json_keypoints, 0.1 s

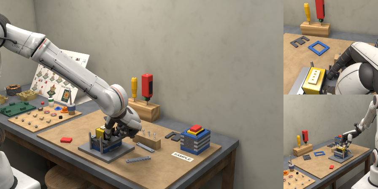R 491 -168 895, 1 54 -84, 99 -13 -6, 7, tips 21 46 176, 22 87 178, 9 63 99, -14 57 93, -31 56 80. Base. Camera -414 -1049 1496, 73 59 -33, 62 -78 -2
{"arm": {"points": [489.7, -233.0, 996.1, 477.8, -166.2, 896.1, 505.0, -169.7, 894.3], "thumb": [20.5, 46.2, 176.2], "index": [22.4, 87.2, 177.8], "middle": [9.4, 62.8, 99.2], "ring": [-14.2, 57.1, 92.9], "little": [-30.9, 56.3, 80.4]}, "base": [0.0, 0.0, 0.000]}

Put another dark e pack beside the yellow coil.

{"arm": {"points": [489.4, -232.3, 996.1, 475.8, -165.3, 896.3, 506.4, -169.2, 894.3], "thumb": [21.7, 43.1, 177.0], "index": [22.3, 87.3, 178.1], "middle": [8.6, 62.5, 102.5], "ring": [-14.3, 57.1, 93.4], "little": [-30.6, 56.5, 82.4]}, "base": [0.1, 0.0, 0.000]}
